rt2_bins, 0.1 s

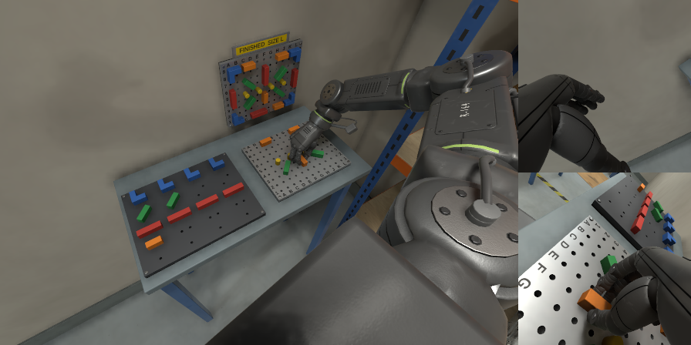R 405 -446 910, -1 -2 -100, 13 99 -2, 12, tips 13 26 105, 20 51 105, 5 51 106, -8 36 47, -18 35 42. L 460 220 1209, 0 0 -100, -100 0 0, 81, tips 13 10 103, 18 -89 104, 3 -90 105, -11 -90 102, -24 -88 86. Base. Head -38 53. Camera 111 -47 1480, 47 -37 -80, -62 -78 0

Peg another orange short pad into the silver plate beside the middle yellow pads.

0 128 128 130 128 128 128 209 128 127 128 128 129 128 128 129 128 128 128 128 128 128 128 128 128 128 128 128 128 0 128 128 128 128 128 128 128 128 128 128 128 128 128 128 128 128 128 128 128 128
